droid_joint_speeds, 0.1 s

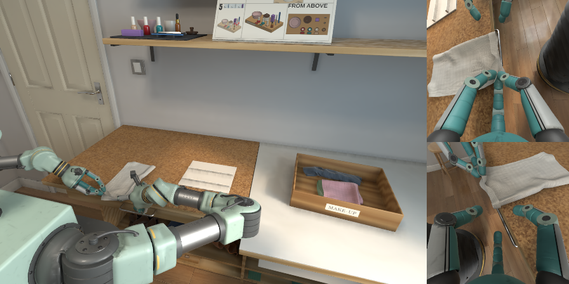R joints 76 46 -91 131 -140 42 -40, 437 -8 23, 31 76 -57, 69 -60 -41, 62, tips 0 -39 146, 34 19 147, -34 19 146. L joints 73 64 -80 125 -102 52 -122, 442 142 23, 23 -68 -69, -96 -29 -3, 0, tips 0 5 148, 8 -6 150, -7 -3 148. Torso joints 222. Base. Camera -168 -502 666, 85 23 -47, 26 -97 1

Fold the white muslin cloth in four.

[0.00, 0.00, 0.00, 0.00, 0.00, 0.00, 0.00, 0.57, 0.000, 0.000, 0.000, 0.000, 0.000, 0.000, 0.000, 0.000, 0.000, 0.00, 0.00, 0.00, 0.00, 0.00, 0.00, 0.00, 1.00, 0.000, 0.140, 0.030, 0.140, -0.090, 0.040, -0.140, -0.080, 0.040, 0.000, 0.000, 0.000, 0.00]
